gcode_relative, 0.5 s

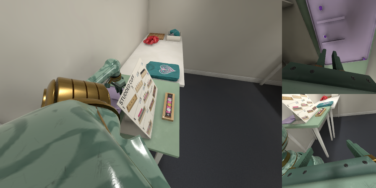R 276 -215 71, 42 81 -42, 89 -45 3, 110. L 235 592 82, 4 4 -100, -38 93 3, 21. Base. Head 60 45. Camera 109 71 571, 35 62 -70, 87 -50 0

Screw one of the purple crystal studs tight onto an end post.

T2 G91 G1 X-20.0 Y-28.1 Z-40.0 A-1.5 B1.5 C6.1 S20.5
